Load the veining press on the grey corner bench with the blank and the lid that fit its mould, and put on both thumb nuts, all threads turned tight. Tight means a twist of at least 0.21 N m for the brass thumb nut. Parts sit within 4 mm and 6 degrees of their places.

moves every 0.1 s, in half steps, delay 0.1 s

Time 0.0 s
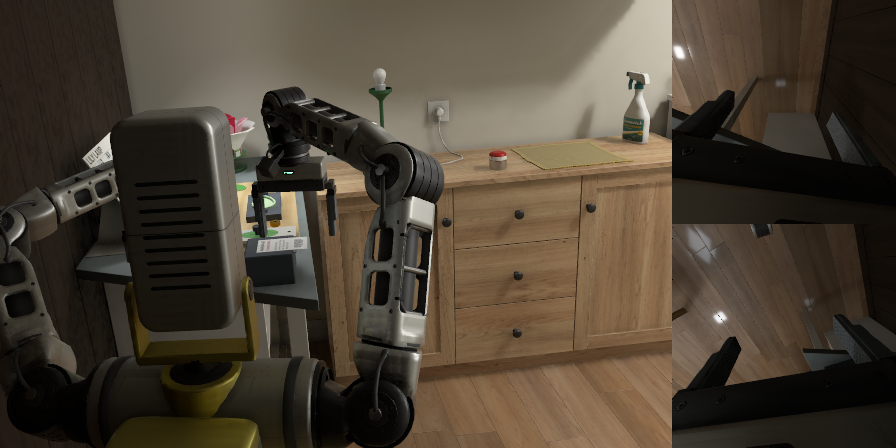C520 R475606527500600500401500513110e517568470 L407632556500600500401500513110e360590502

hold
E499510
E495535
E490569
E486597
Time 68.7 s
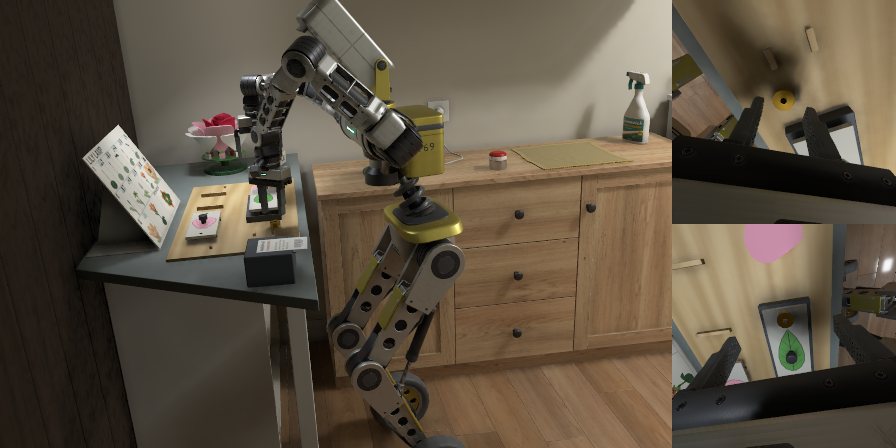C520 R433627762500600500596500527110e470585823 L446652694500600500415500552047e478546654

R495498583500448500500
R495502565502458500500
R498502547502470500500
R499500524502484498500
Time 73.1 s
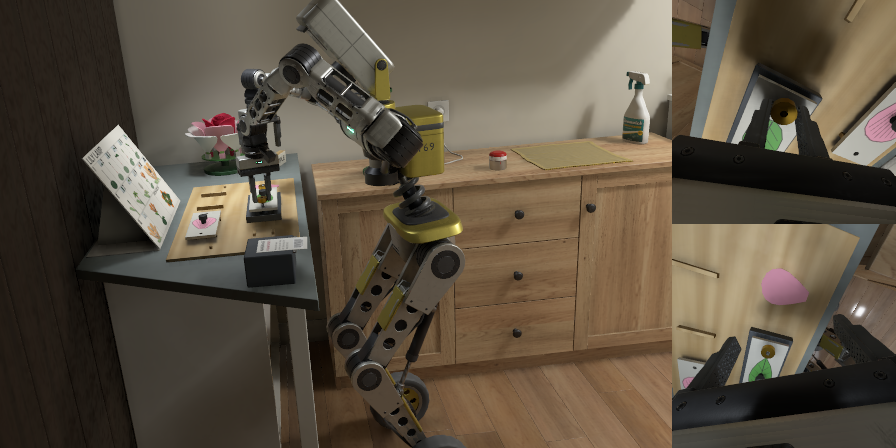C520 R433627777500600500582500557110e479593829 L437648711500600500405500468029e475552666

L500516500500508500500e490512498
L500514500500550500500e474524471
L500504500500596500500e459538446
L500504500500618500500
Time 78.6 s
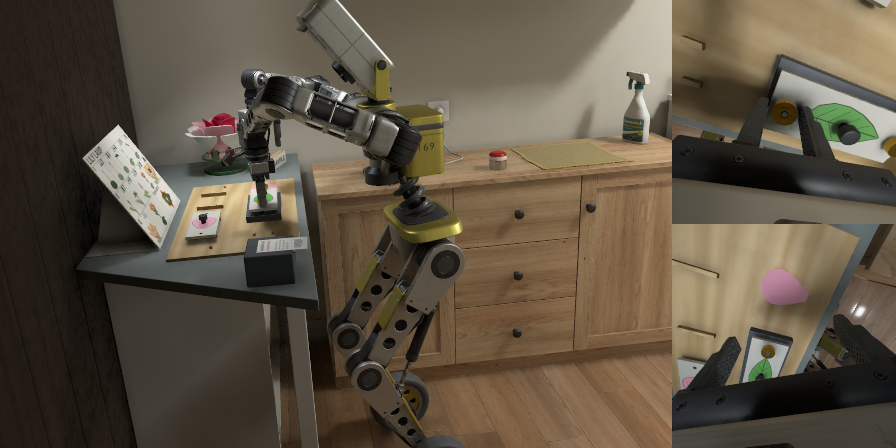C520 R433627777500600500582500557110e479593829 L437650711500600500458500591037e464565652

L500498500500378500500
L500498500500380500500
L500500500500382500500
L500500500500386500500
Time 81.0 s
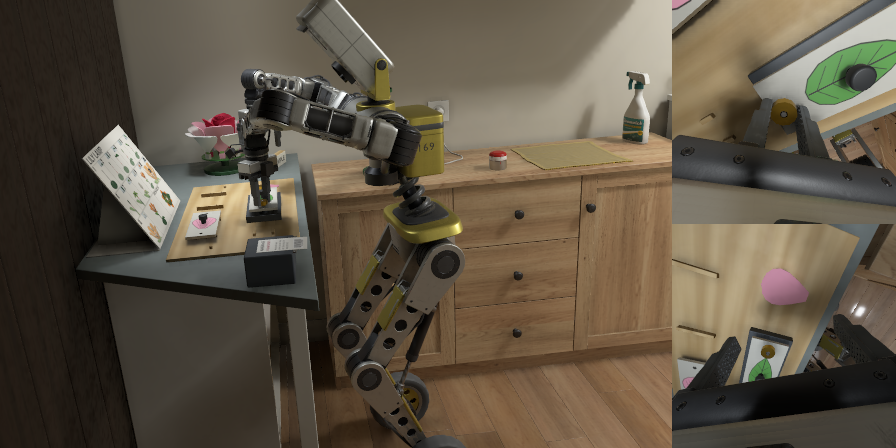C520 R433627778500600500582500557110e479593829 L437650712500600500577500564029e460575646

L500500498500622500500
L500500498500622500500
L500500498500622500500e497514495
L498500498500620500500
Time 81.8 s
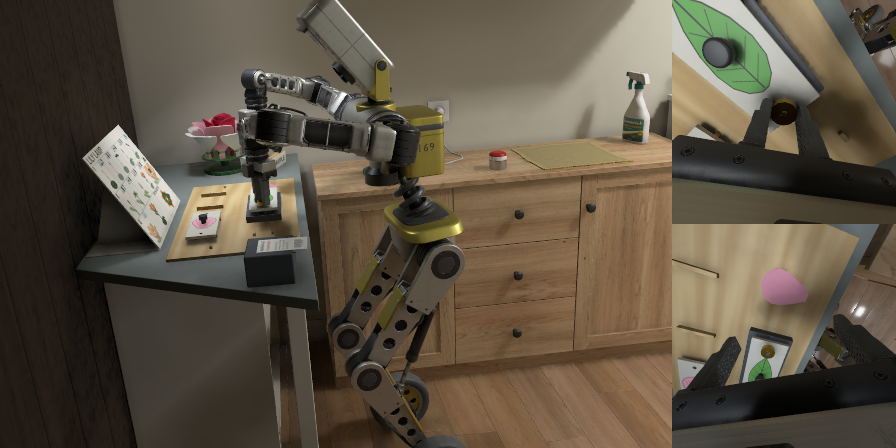C520 R433627777500600500582500557110e479593829 L437650712500600500545500410029e458584643

L498500500500622500500
L498500500500620500500e498508498
L498500500500620500500
L498500500500614500510
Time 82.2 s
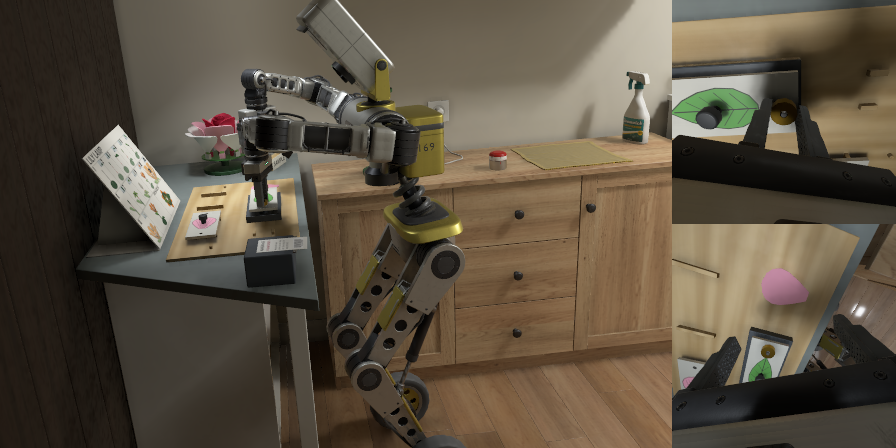C520 R433627777500600500582500557110e479593829 L437650711500600500458500409029e457587643

L498500500500572500508
L500500500500526500500
hold
hold
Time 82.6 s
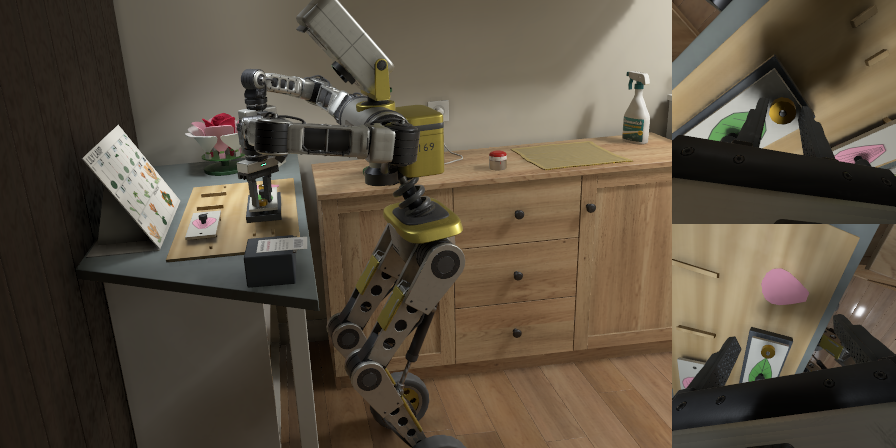C520 R433627777500600500582500557110e479593829 L437650711500600500432500427037e457588643

hold
L500500500500450500500
L500500500500402500500
L500500500500382500500
L500500500500378500500e503482503
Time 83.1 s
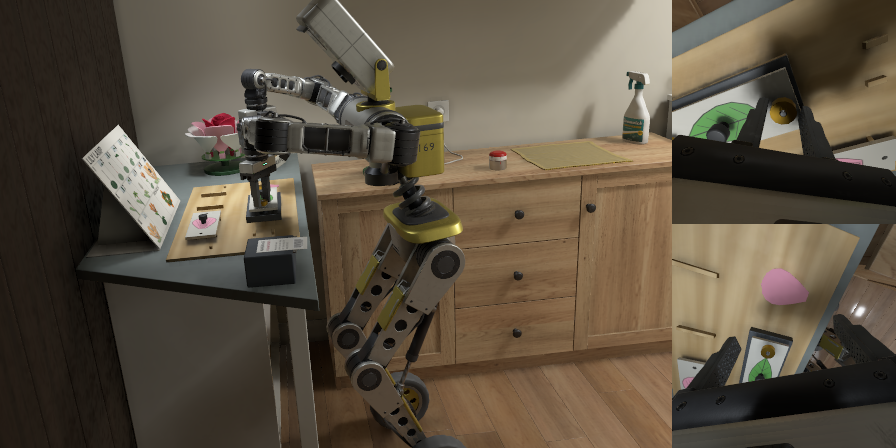C520 R433627777500600500582500557110e479593829 L437650711500600500471500404037e457586643

L502500502500378500500
L502500502500378500500
L500500500500378500500
L500500500500378500500
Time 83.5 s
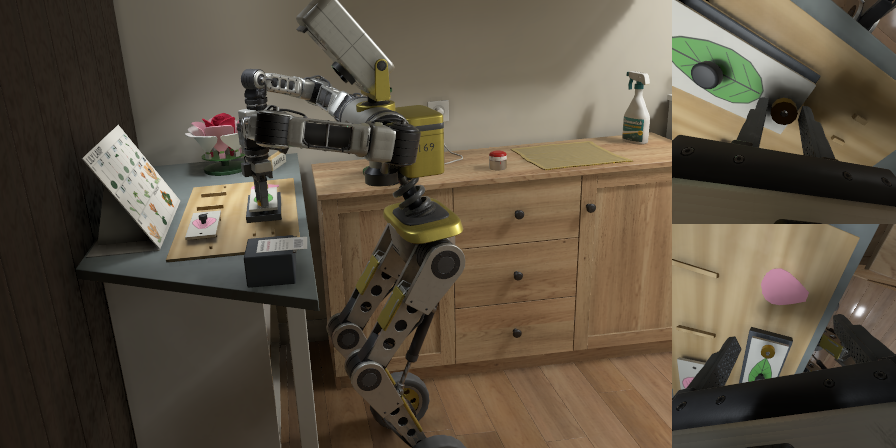C520 R433627777500600500582500557110e479593829 L437650712500600500548500412037e458583644

L500500500500380500500e505476505
L500500500500380500500
L500500500500378500500
L500500500500378500500
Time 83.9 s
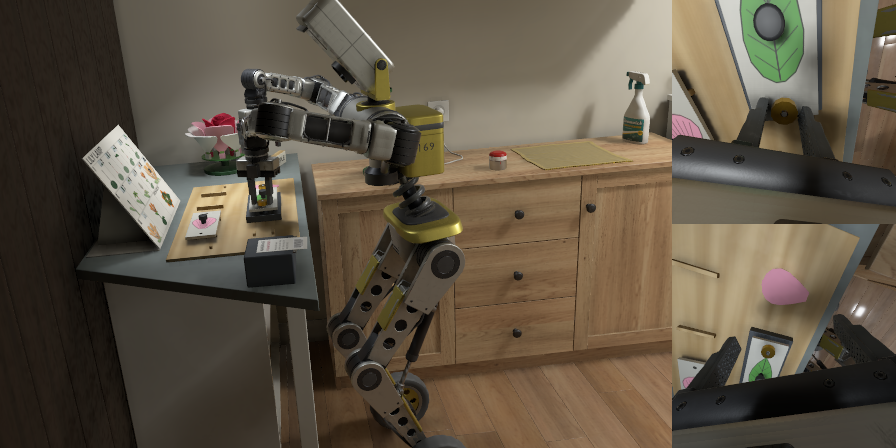C520 R433627777500600500582500557110e479593829 L437650712500600500600500493037e459578645

L500500500500378500500
L500500500500380500500
L500500500500380500500e511468513
L502498500500378500500
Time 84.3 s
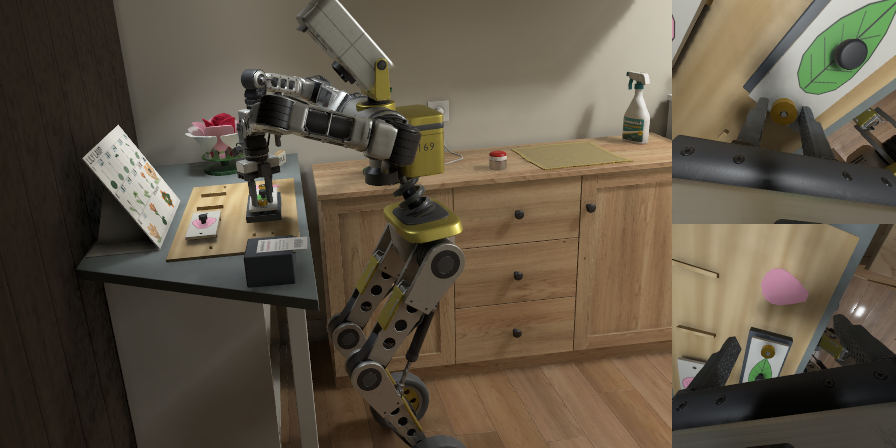C520 R433627777500600500582500557110e479593829 L437650712500600500568500574037e460573647

L502498500500378500500
L500500500500378500500
L500500500500378500500
L500500502500380500500
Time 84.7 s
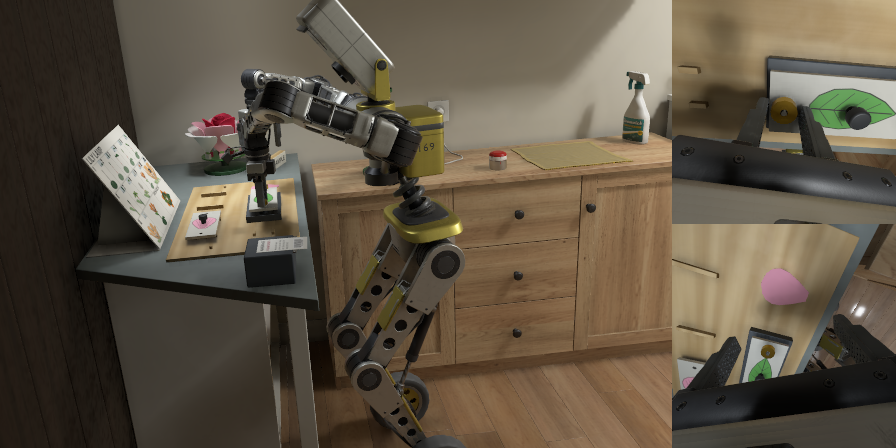C520 R433627777500600500582500557110e479593829 L437650712500600500484500599037e463567650

L500500500500380500500
L500500500500378500500
L500500500500380500500
L500500500500382500500
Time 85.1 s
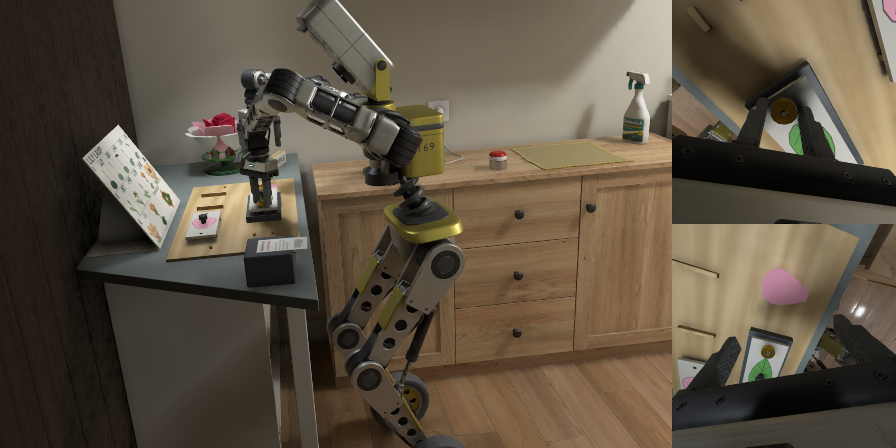C520 R433627777500600500582500557110e479593829 L437650712500600500413500549037e466561655

L500500500500384498500
L500500500500392498484
L500500500500432500500
hold
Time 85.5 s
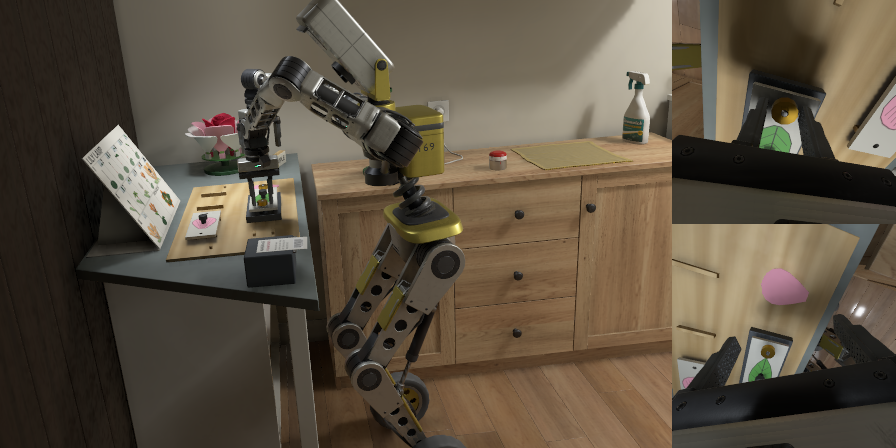C520 R433627777500600500582500557110e479593829 L437650712500600500404500472029e470557660

L502500500500496500500
hold
hold
L502500500500552500490
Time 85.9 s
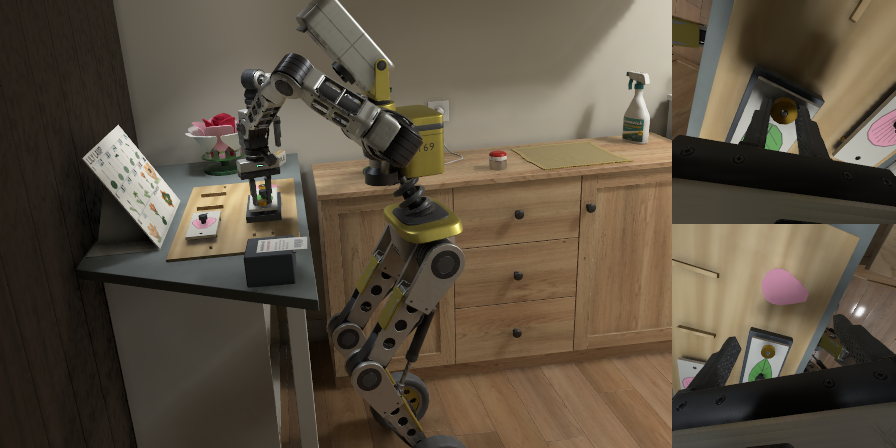C520 R433627777500600500582500557110e479593829 L437650712500600500406500467029e470556660

L502500500500602500500
L502500500500620500500
L502500500500622500500
L502500500500622500500
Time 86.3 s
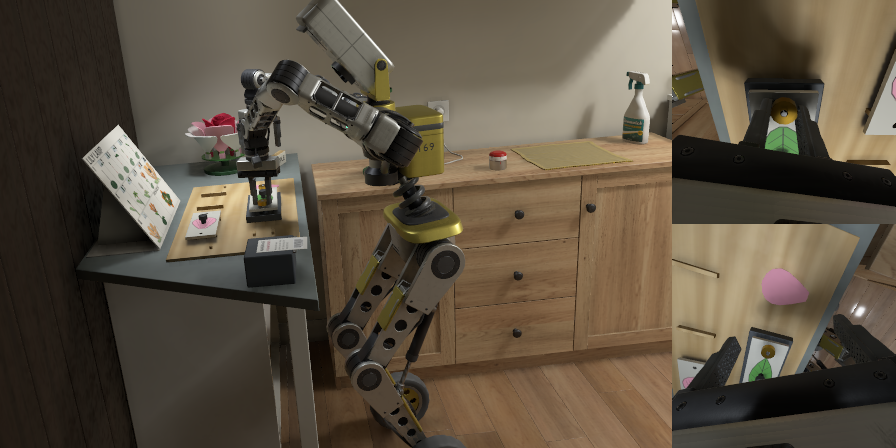C520 R433627777500600500582500557110e479593829 L437650712500600500406500535029e466562655

L500500500500622500500
L500500500500622500500
L500500500500622500500
L500500502500622500500
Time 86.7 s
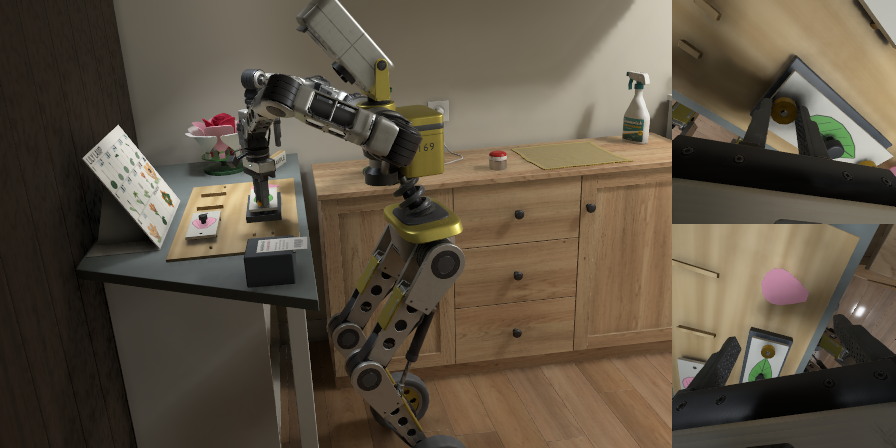C520 R433627777500600500582500557110e479593829 L437650712500600500469500595029e462569650

L500500502500622500500e491524488
L500500502500622500500
L500500502500622500500
L500500502500620500500
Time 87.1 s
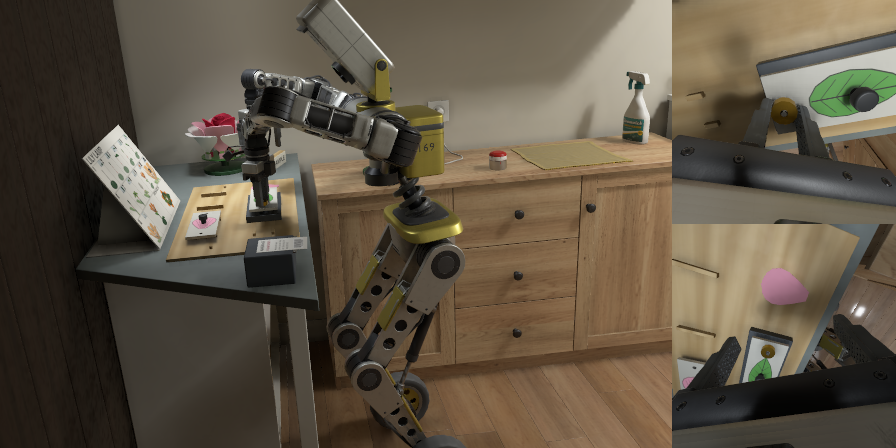C520 R433627777500600500582500557110e479593829 L437651711500600500545500589029e461573647

L500500502500620500500
L500500502500622500500
L502500502500622500500
L502500502500622498500e495518495
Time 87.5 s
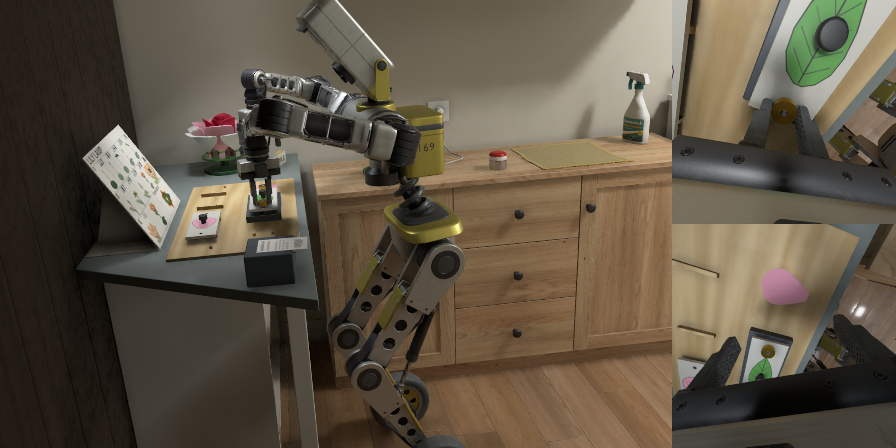C520 R433627777500600500582500557110e479593829 L437651711500600500600500509029e459580645

L502500502500622498500
L502500502500622498500
L502500502500622498500
L502500502500622498500
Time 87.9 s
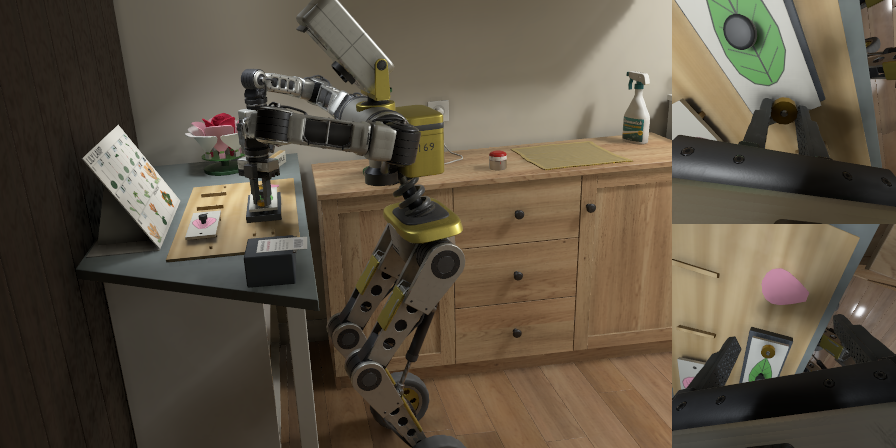C520 R433627777500600500582500557110e479593829 L437651711500600500569500428029e458584643

L502500502500622500500e498510498
L502500502500622500500
L502500502500622500500
L502500500500620498500
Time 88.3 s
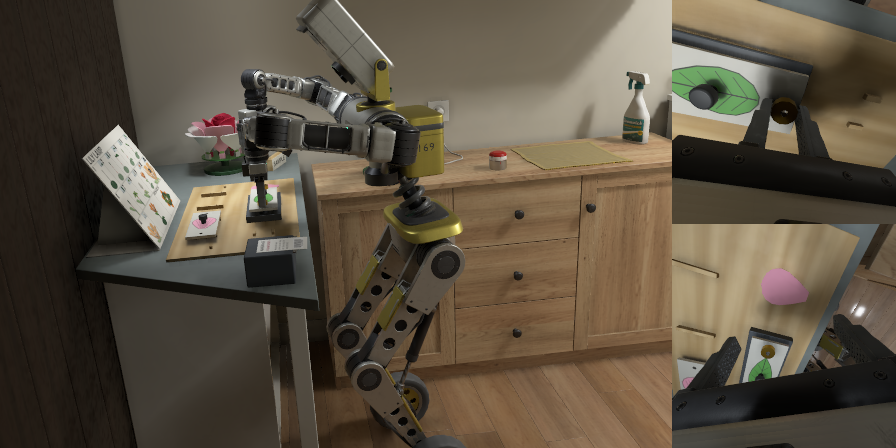C520 R433627777500600500582500557110e479593829 L437651712499600500487500401029e457586643

L502500500500612500510
L502500500500572500508
L502500500500528500500
hold
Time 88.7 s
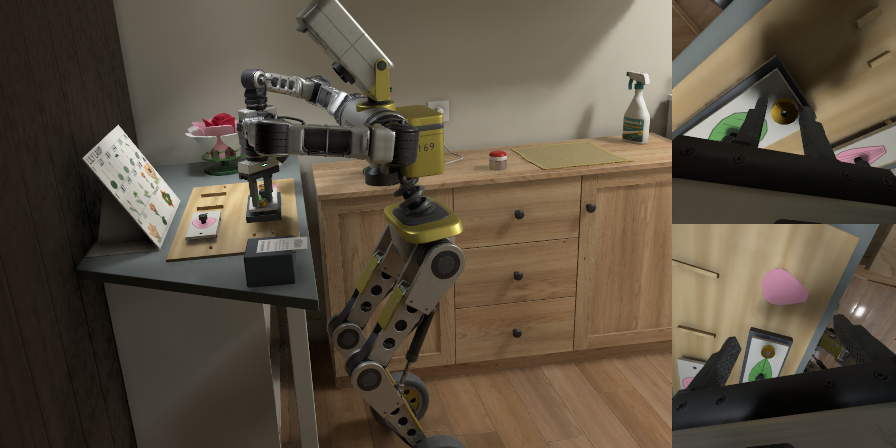C520 R433627777500600500582500557110e479593829 L437651712500600500429500429037e457588642

hold
hold
L500500500500450500500
L500500500500400498500
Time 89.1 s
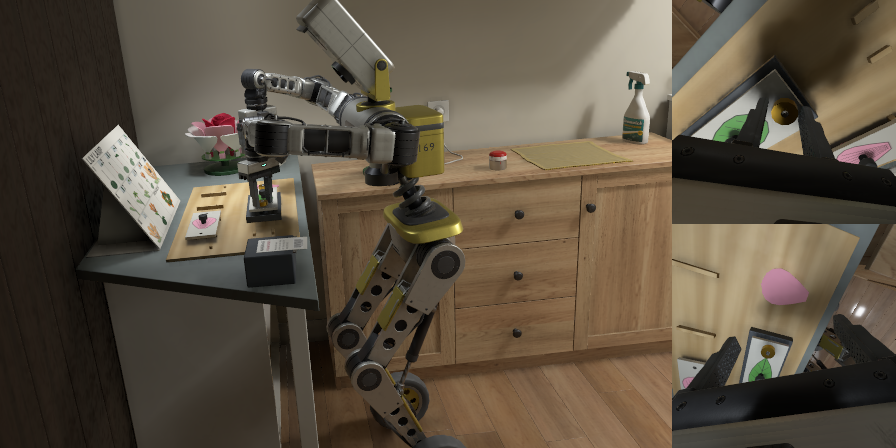C520 R433627777500600500582500557110e479593829 L437651712500600500432500427037e457588642

L500500500500380498500e503480505
L500500500500378500500
L500500500500378500500
L500500500500380500500
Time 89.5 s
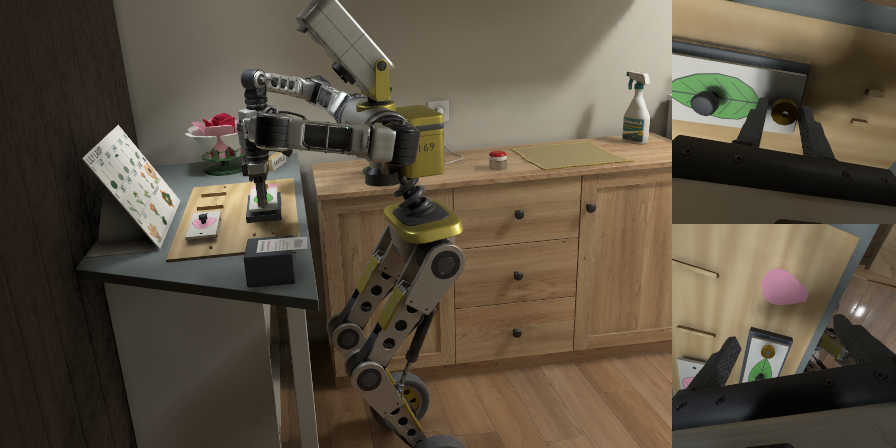C520 R433627777500600500582500557110e479593829 L437651712500600500513500401037e457585643

L498500500500378500500
L500500500500378500500
L500500500500378500500
L500500500500380500500
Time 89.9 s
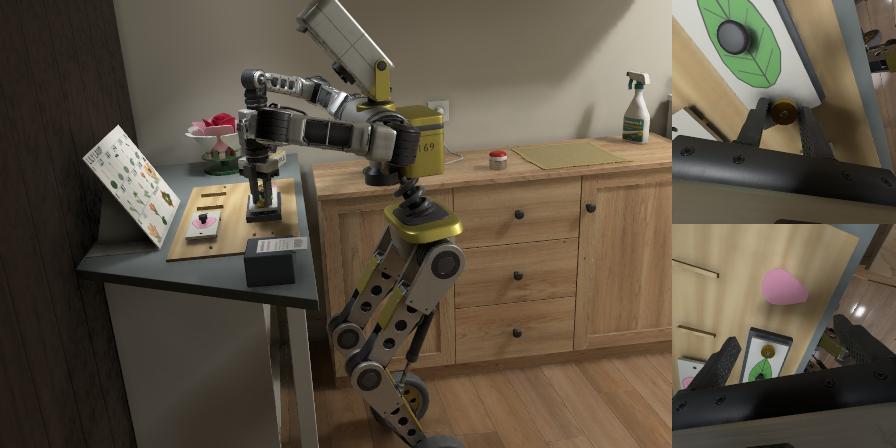C520 R433627777500600500582500557110e479593829 L437651712500600500591500458037e458582644

L500500500500380500500e506474508
L500500500500378500500
L500498500500378500500
L500500500500378500500
